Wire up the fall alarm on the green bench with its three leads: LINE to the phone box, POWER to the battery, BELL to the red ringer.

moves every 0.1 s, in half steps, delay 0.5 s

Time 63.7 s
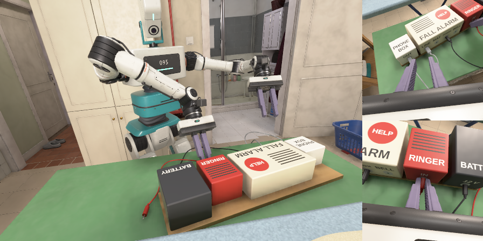C522 R514592370518578441404499471011e445496386 L582566411491572431401500514032e587529532

hold
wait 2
R498500501500500500519
hold
hold
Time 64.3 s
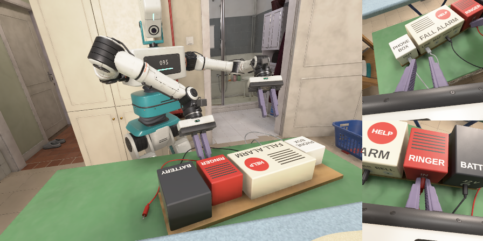C522 R514592370517579441404500471011e445496386 L582566411491572431401500514032e587529532

hold
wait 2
R501496502
R500486506
R495472510
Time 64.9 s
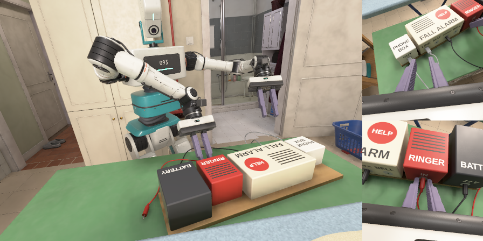C522 R514592370518579441404500471030e445496386 L582566411491572431401500514032e587529532

R492454512500504500500
R488436513500506500500
R477422507500508500500e474450507
R469412495500510500500e463444509
R464406481498512501500e453448507
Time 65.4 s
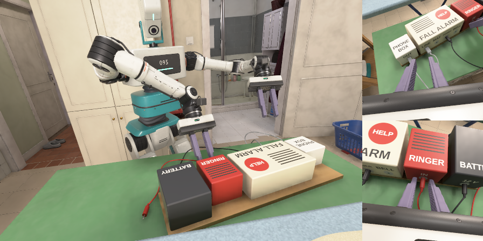C522 R514589371517579441404499471030e444494386 L582566411491572431401500514032e587529532

R458410470498512501500e446456505
R452422463500512500500e439464503
R443442456500514500500
R433468447498514501500
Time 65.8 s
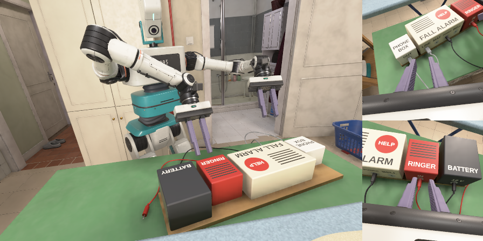C522 R510574373515578440403500476030e438484387 L582566411491572431401500514032e587530532

R423492439498512501500
R421508436500512500500
R422526441500512500500e437520494
R433546450498512501500e451542487
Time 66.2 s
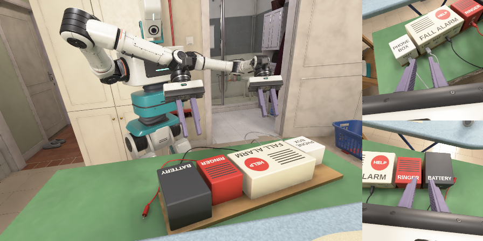C522 R501557367510578439401500483030e428477387 L582566411491571431401500514032e587529532

R445564458498512501500e469556482
R456584464498514501500e481556482
R461592470497512500500e490564482
R465590475499510498500e493562485
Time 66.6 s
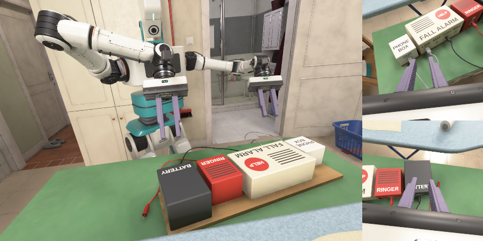C522 R483554353504578438400500494030e408480385 L582566411491572431401500514032e587529532

R470576478500510500500e494552490
R480552486e492544494
R489530494500504500500
hold
